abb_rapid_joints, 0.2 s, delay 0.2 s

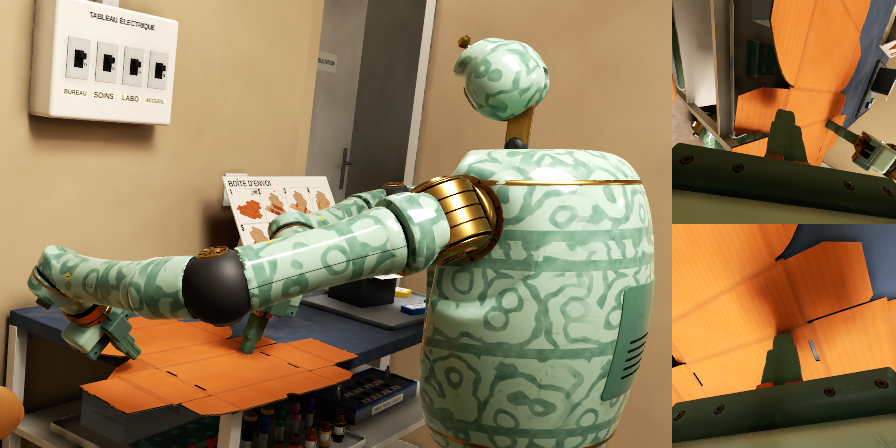R joints 91 -6 -100 80 -132 82 -94, 459 138 896, 21 18 -96, -29 -93 -24, 0. L joints 63 57 -61 66 150 -92 19, 533 341 908, 6 -74 -68, -9 -68 73, 0. Torso joints 313. Base. Camera -374 1201 1317, 53 -83 -14, -83 -55 12
T_ROB_R: MoveAbsJ [91.0,-6.2,-100.0,80.4,-131.7,82.1,-93.9], vmax, fine, tool0;
T_ROB_R: g_MoveTo 0.0;
T_ROB_L: MoveAbsJ [63.5,57.2,-60.8,65.6,149.7,-92.5,19.5], vmax, fine, tool0;
T_ROB_L: g_MoveTo 0.0;
Set_torso [313.4];
Set_base [0.0,0.0,0.0];

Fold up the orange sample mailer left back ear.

T_ROB_R: MoveAbsJ [90.3,-6.5,-100.5,79.5,-131.9,81.7,-94.0], vmax, fine, tool0;
T_ROB_L: MoveAbsJ [67.7,58.5,-63.2,79.6,138.9,-86.2,32.3], vmax, fine, tool0;
Set_base [0.1,0.1,0.0];
